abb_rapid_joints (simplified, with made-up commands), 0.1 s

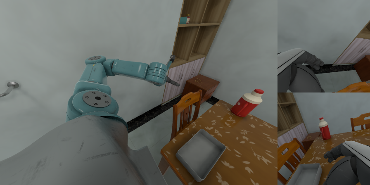R joints 17 29 -18 112 -122 54 -135, 476 -102 262, -2 83 -56, 100 1 -3, 96, tips 15 -12 123, 21 106 124, 4 106 125. L joints 67 86 -59 142 -137 94 -4, 434 407 412, 84 -11 -54, 11 -92 37, 96, tips 15 12 123, 21 -106 124, 4 -106 125. Torso joints 390. Base. Head 64 38. Camera 81 76 699, 34 71 -61, 90 -44 0
T_ROB_R: MoveAbsJ [17.2,29.5,-17.7,112.0,-121.9,54.1,-135.2], v10, fine, tool0;
T_ROB_R: g_MoveTo 96.0;
T_ROB_R: Set_thumb [15.0,-12.0,123.1];
T_ROB_R: Set_index [21.2,105.6,124.3];
T_ROB_R: Set_middle [4.0,106.3,125.3];
T_ROB_L: MoveAbsJ [67.5,86.3,-59.3,141.6,-137.3,94.5,-3.5], v10, fine, tool0;
T_ROB_L: g_MoveTo 96.0;
T_ROB_L: Set_thumb [15.1,11.9,123.1];
T_ROB_L: Set_index [21.2,-105.6,124.3];
T_ROB_L: Set_middle [4.1,-106.2,125.3];
Set_torso [389.6];
Set_base [0.0,0.0,0.0];
Set_head [64.0,38.0];

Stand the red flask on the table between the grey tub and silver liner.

T_ROB_R: MoveAbsJ [17.2,29.4,-17.7,112.0,-122.0,54.1,-135.2], v50, fine, tool0;
T_ROB_L: MoveAbsJ [67.5,86.4,-59.3,141.6,-137.3,94.3,-3.5], v60, fine, tool0;
Set_base [-3.8,19.8,-2.6];
